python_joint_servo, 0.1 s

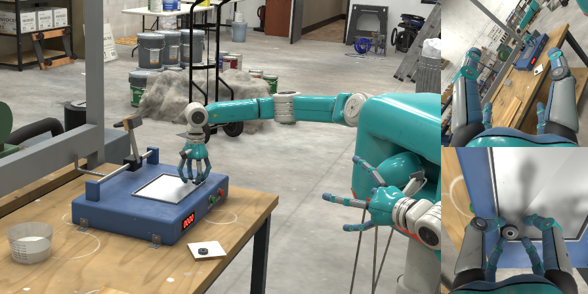R joints 19 78 -20 68 -99 84 -102, 378 -671 99, 0 0 -100, -1 -100 0, 41, tips 0 -27 123, 27 0 123, 0 27 123, -28 0 123. L joints 13 29 -3 140 -90 62 -120, 327 101 337, 21 -97 -7, -97 -20 -11, 126, tips 0 73 123, 73 0 123, 0 -73 123, -73 0 123. Torso joints 562. Camera 1081 1111 813, -39 -87 -30, -92 39 5
right.servo_j([0.324, 1.370, -0.342, 1.191, -1.727, 1.474, -1.776])
right.gripper.move(0.041)
right.move_thumb(0.000, -0.027, 0.123)
right.move_index(0.027, 0.000, 0.123)
right.move_middle(0.000, 0.027, 0.123)
right.move_ring(-0.028, 0.000, 0.123)
left.servo_j([0.234, 0.512, -0.049, 2.443, -1.568, 1.079, -2.093])
left.gripper.move(0.126)
left.move_thumb(0.000, 0.073, 0.123)
left.move_index(0.073, 0.000, 0.123)
left.move_middle(0.000, -0.073, 0.123)
left.move_ring(-0.073, 0.000, 0.123)
torso.move(0.562)

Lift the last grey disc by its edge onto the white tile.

right.servo_j([0.339, 1.359, -0.351, 1.174, -1.736, 1.474, -1.782])
right.gripper.move(0.039)
right.move_thumb(0.000, -0.025, 0.123)
right.move_index(0.025, 0.000, 0.123)
right.move_middle(0.000, 0.025, 0.123)
right.move_ring(-0.025, 0.000, 0.123)
